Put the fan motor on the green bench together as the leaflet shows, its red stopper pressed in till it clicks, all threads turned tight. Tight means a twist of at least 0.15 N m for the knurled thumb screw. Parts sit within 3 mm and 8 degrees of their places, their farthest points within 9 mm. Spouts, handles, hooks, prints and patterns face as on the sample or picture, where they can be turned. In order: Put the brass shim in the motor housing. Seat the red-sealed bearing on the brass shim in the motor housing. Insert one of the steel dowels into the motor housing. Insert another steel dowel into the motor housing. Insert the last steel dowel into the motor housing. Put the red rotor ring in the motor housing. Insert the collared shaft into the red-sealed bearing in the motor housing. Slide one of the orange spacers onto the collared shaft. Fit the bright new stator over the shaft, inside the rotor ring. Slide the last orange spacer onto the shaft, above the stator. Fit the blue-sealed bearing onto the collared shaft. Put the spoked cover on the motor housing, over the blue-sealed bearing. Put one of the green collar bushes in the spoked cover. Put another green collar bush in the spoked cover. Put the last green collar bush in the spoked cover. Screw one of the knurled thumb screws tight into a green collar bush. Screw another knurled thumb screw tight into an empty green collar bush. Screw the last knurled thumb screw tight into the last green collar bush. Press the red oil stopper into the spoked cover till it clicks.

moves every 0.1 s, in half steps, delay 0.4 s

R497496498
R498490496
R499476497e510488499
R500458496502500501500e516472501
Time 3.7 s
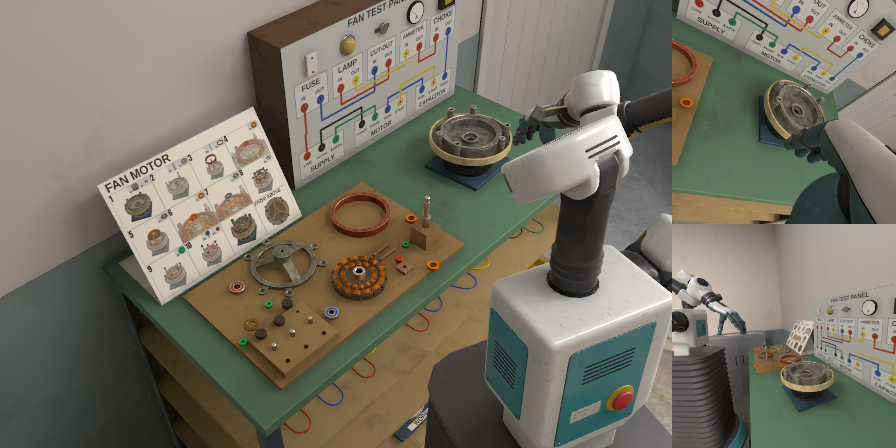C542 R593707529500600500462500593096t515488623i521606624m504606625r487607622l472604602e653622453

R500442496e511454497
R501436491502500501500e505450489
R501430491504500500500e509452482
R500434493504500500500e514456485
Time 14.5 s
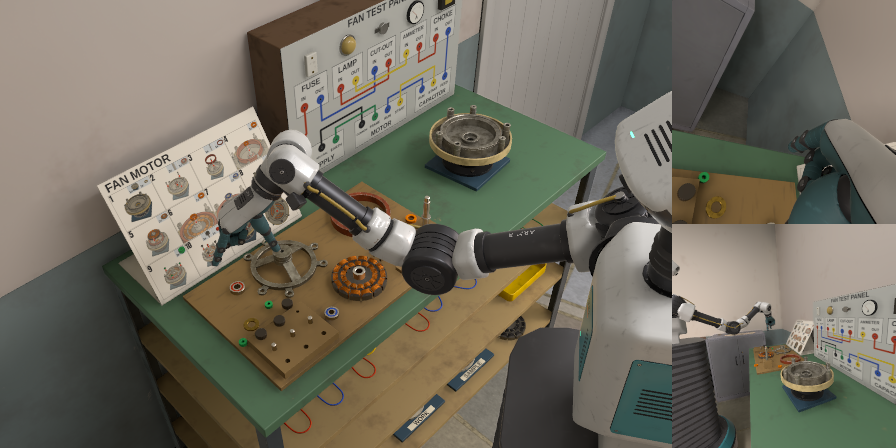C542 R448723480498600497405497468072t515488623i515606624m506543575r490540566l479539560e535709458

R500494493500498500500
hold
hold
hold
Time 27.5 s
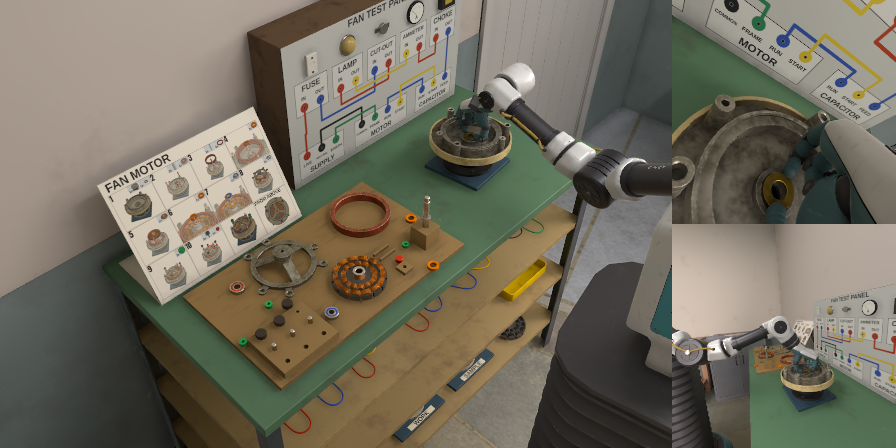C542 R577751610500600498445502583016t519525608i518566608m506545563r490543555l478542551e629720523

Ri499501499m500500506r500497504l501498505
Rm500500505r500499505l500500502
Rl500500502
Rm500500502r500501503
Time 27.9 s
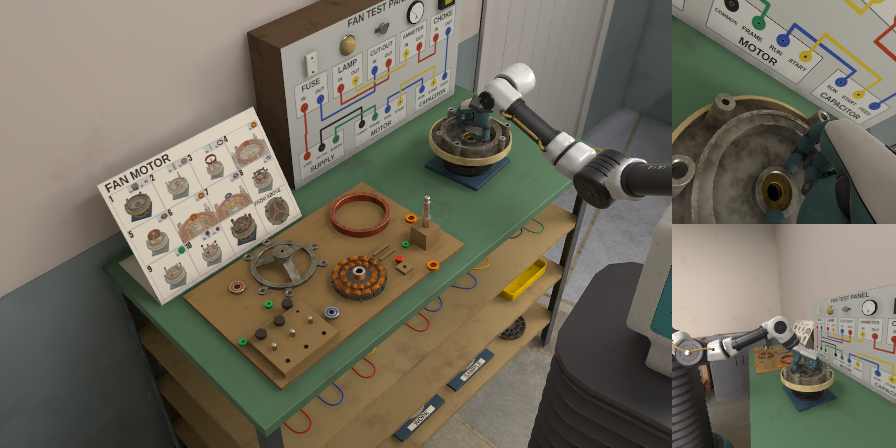C542 R577751610500600498445502583024t517519608i518573609m506544566r490542558l478541552e630720523

Rr500500502
Rl500500502
R499494497
R499484497
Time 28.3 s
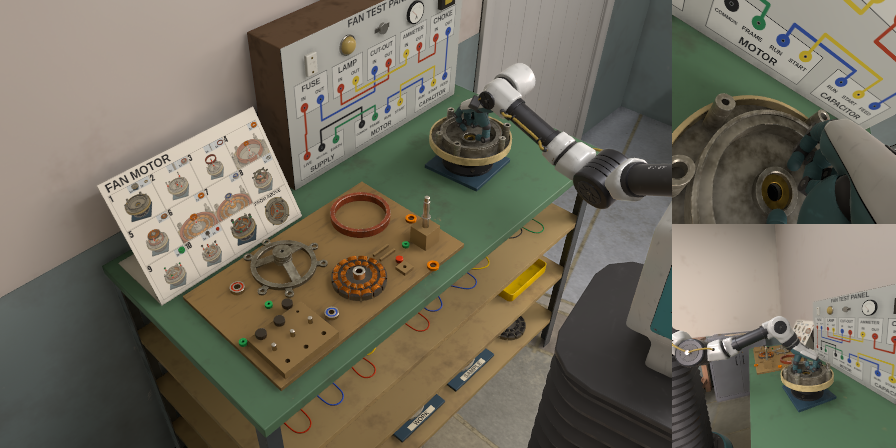C542 R577751610500600498445502583024t517520606i517574608m506544573r490540564l478539557e630720523

R500470496t499498500i499502500
R498450492502504501500l501500500
R493438489502508501500
R491444488501508498500
R493460489501508498500
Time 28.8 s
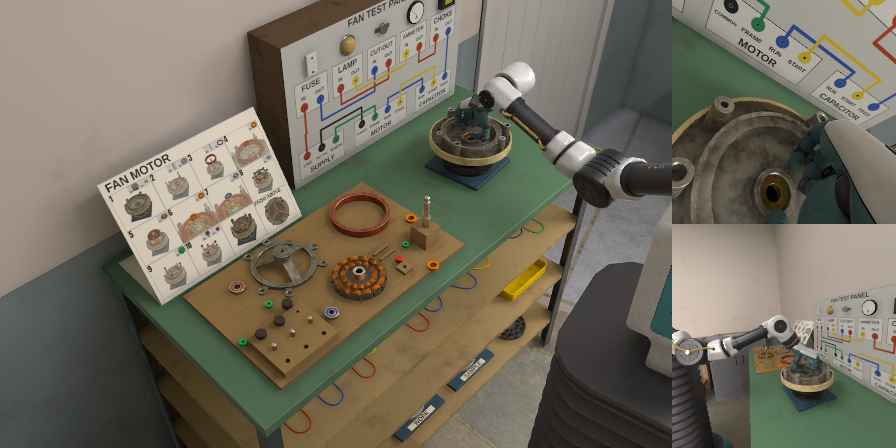C542 R577750610500600498445502583024t517520606i517574608m506544574r490540566l478539559e629720523

R495478492
hold
hold
hold
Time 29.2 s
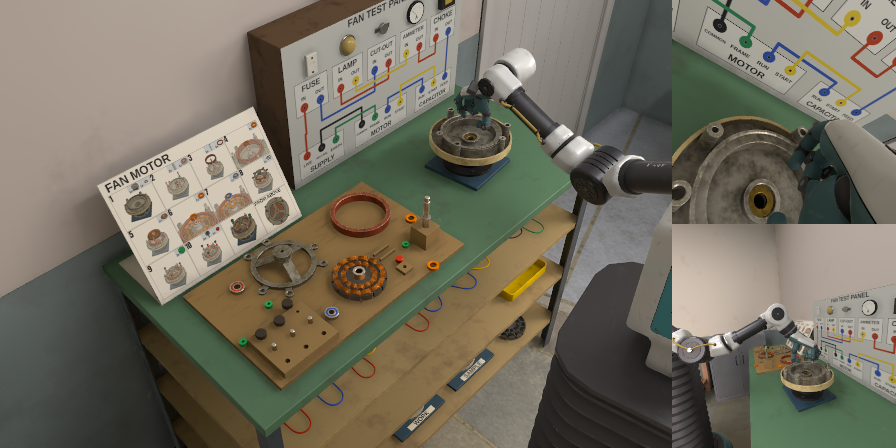C542 R576740608500600498448501586027t516518607i516576608m506544574r490540566l479539559e628718524

B501502503
B505510512
B509522525
B514533539
B518543550
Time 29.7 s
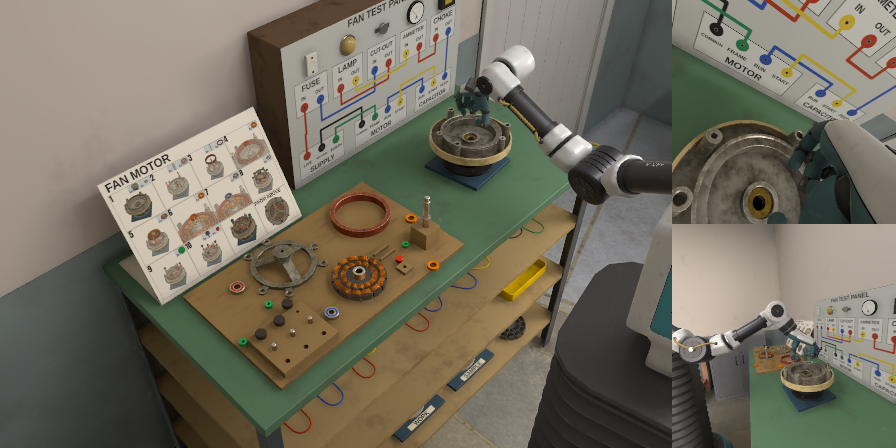C542 R575738608500600499450501587027t516518607i516576608m506544574r490540566l479539559e627718524

B521551559
B522556566
B523559570
B524561572
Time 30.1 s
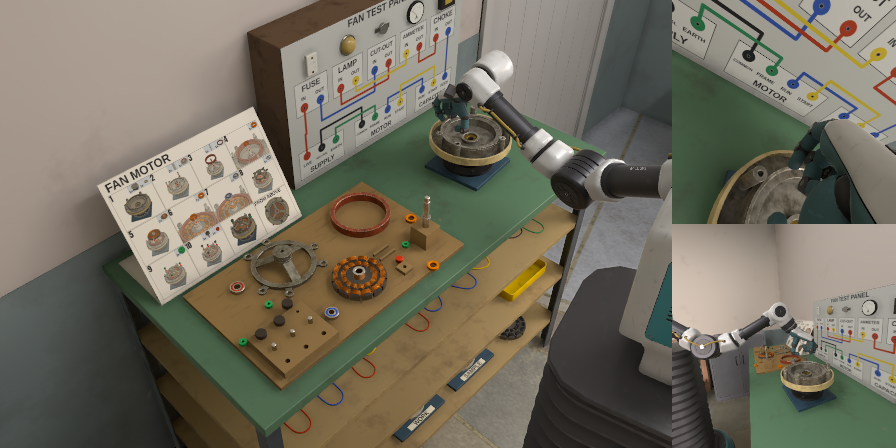C542 R556738599500600498444501583027t516518607i516576608m506544574r490540566l479539559e612718518

B523560570
B522557567
B520550559
B517542550
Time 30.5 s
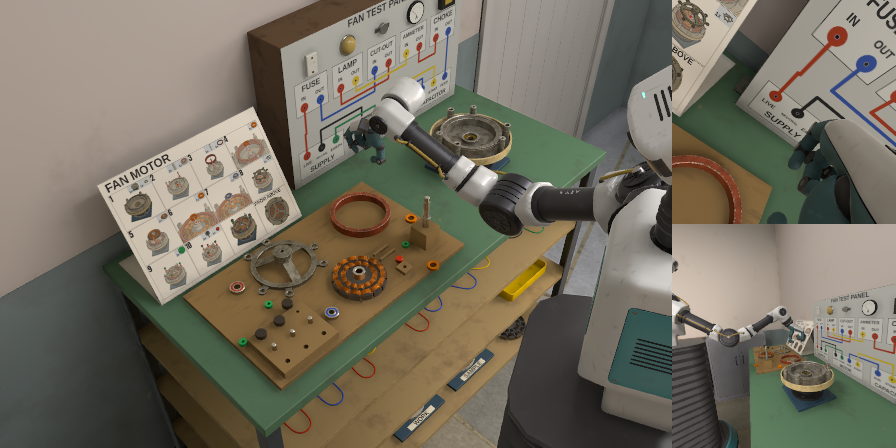C542 R501738568501600499429501571027t516518607i516576608m506544574r490540566l479539559e573718500

B513532539
B509521526
B504510512
hold
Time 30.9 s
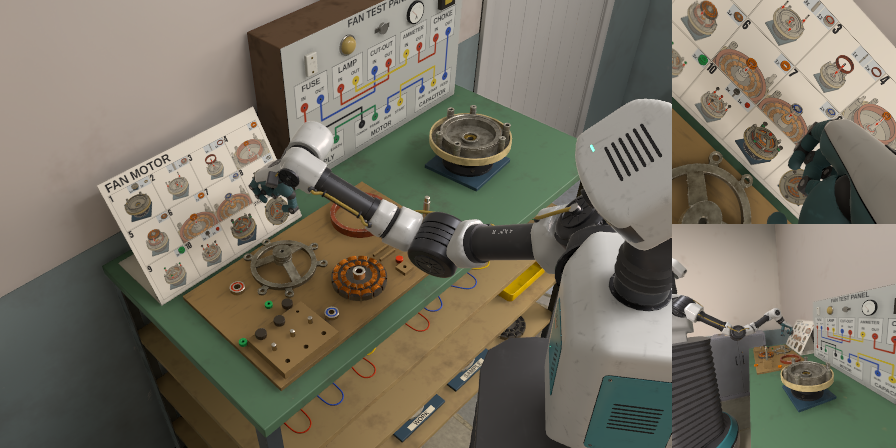C542 R453738525501600499417501556027t516518607i516576608m506544574r490540566l479539559e537718473

hold
hold
hold
R497494489500500500500
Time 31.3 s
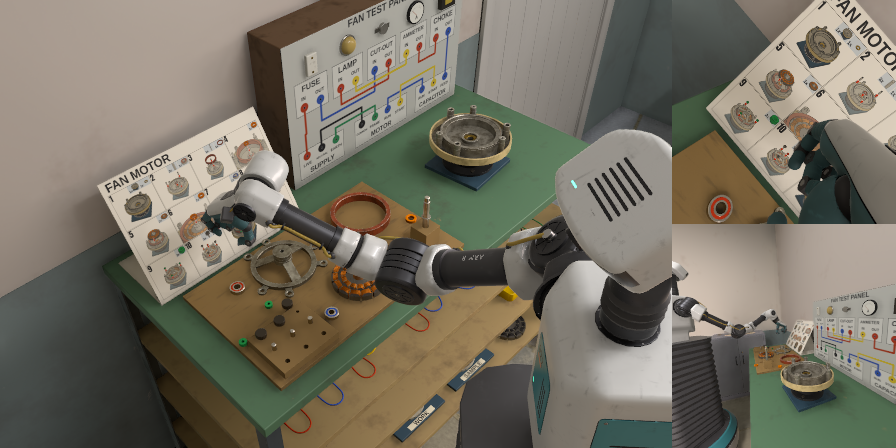C542 R436738505501600500413501549027t516518607i516576608m506544574r490540566l479539559e524718460

hold
hold
hold
hold
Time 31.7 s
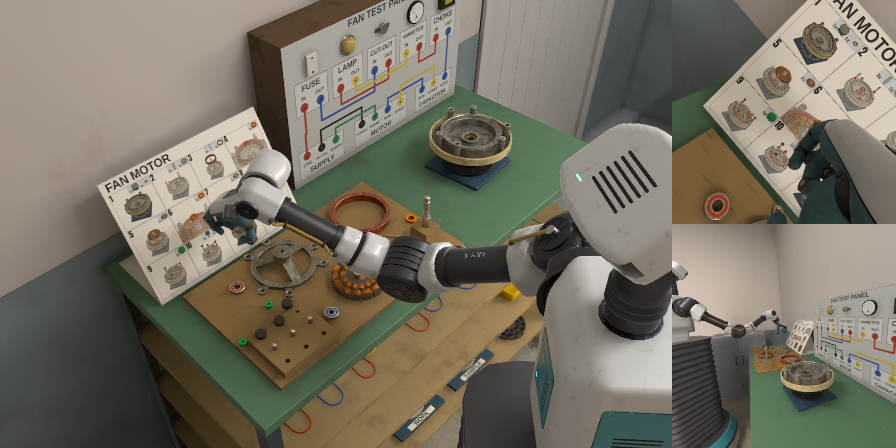C542 R437738506501600499413501549027t516518607i516576608m506544574r490540566l479539559e524718460

hold
R501508494500502500500
R501524491500504500500
R498552487502508501500
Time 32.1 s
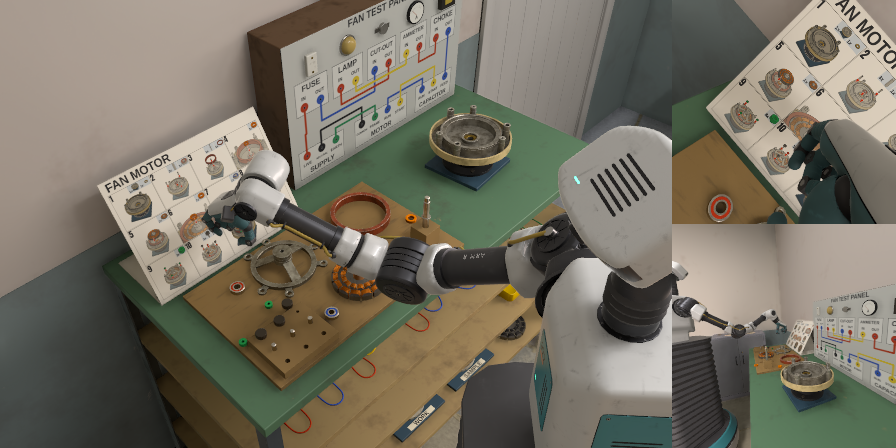C542 R437738505501600499413501549027t516518607i516576608m506544574r490540566l479539559e524718460

R497572486502512501500
R497586482502514501500
R497582482502514501500
R498562485502510501500
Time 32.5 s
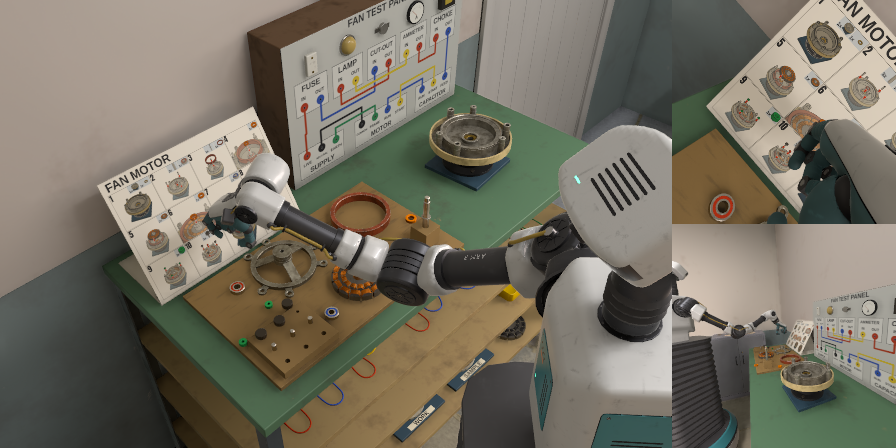C542 R437741505501600499413502550027t516518607i516576608m506544574r490540566l479539559e525719459

R499538490502506501500
R500516496
hold
hold
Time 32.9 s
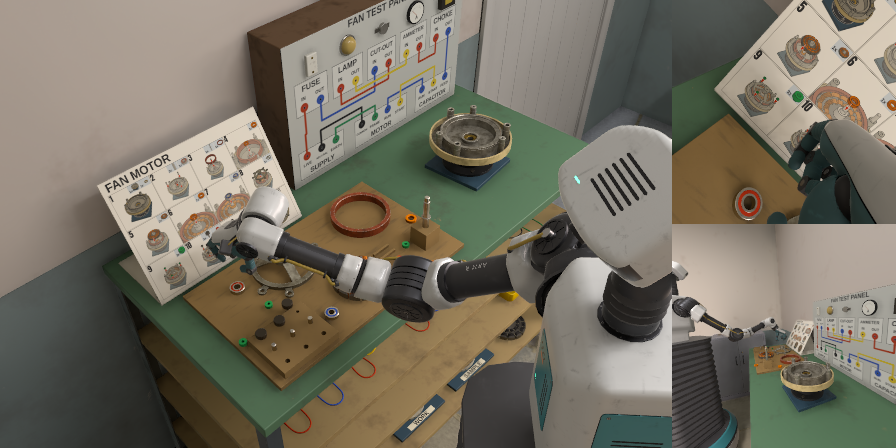C542 R436755503500600499417501556027t516518607i516576608m506544574r490540566l479539559e526725454

hold
hold
hold
R501494498
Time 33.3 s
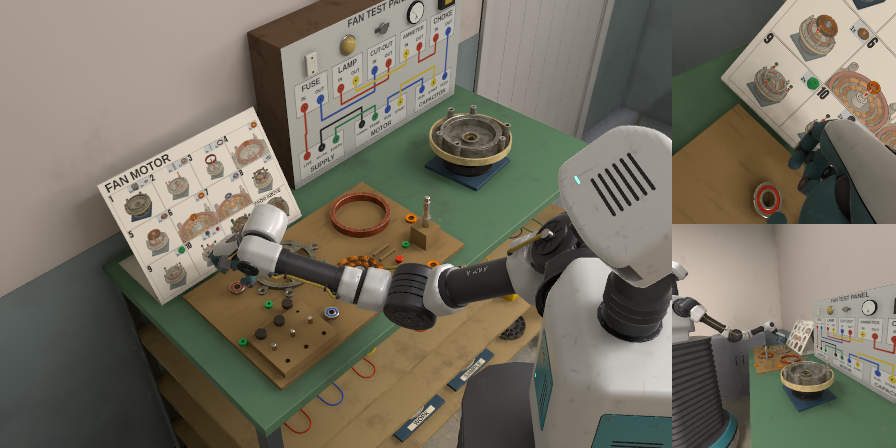C542 R435763501500600500420500560027t516518607i516576608m506544574r490540566l479539559e527726452

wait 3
R504506498
R504516498
R504526498
R504528498
R504526498
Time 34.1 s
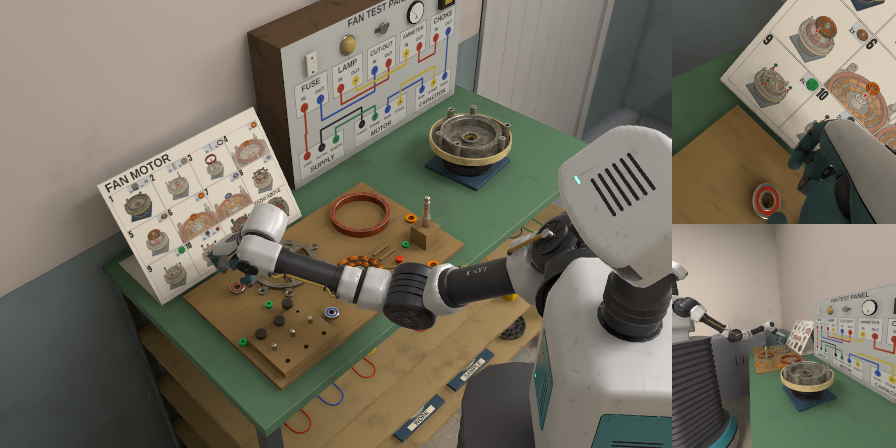C542 R435763501500600500420500560027t516518607i516576608m506544574r490540566l479539559e526726452

R502518497
R502508497
hold
hold
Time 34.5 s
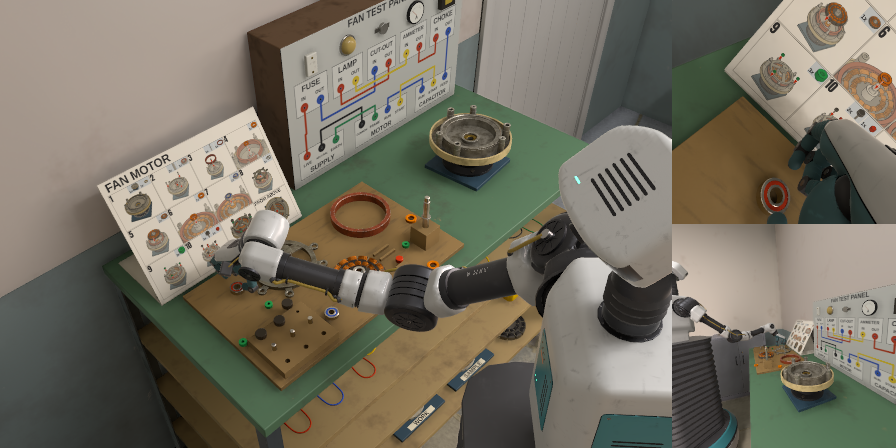C542 R436768501500600500420500560027t516518607i516576608m506544574r490540566l479539559e527727451

Rt501505500i501495500
hold
Ri501495500
Ri500495500
